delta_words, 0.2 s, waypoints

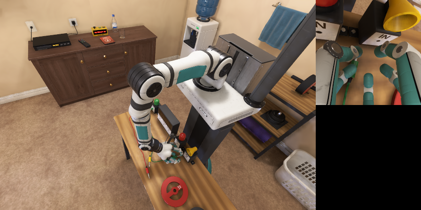R 173 880 395, 77 64 1, -18 23 -95, 42, tips 0 -29 147, 28 -9 146, 17 23 146, -17 24 147, -28 -9 146. Base. Camera 931, 5 73 68, 100 -6 0

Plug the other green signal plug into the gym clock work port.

R left 5 down 7 away 7 ccw 8 open 1t500500500i500501500m500500500r500500500l500500500 B500500500
